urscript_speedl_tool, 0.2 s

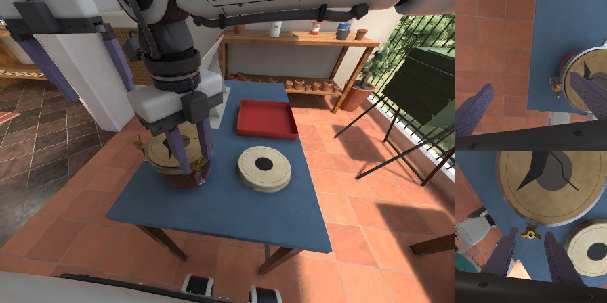R -69 251 217, 0 100 0, 70 0 72, 45. L -297 165 349, 0 100 0, 100 0 9, 128. Base. Head 8 46. Camera 406, 0 72 69, 100 0 0

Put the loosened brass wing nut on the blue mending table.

speedl(in_tool([0.000, 0.002, 0.001, 0.00, 0.00, 0.00]), a=5) # right
rq_move(244) # right
speedl(in_tool([0.000, 0.000, 0.000, 0.00, 0.00, 0.00]), a=5) # left
rq_move(0) # left
set_base([0.000, 0.000, 0.00])
set_head([0.00, 0.00])
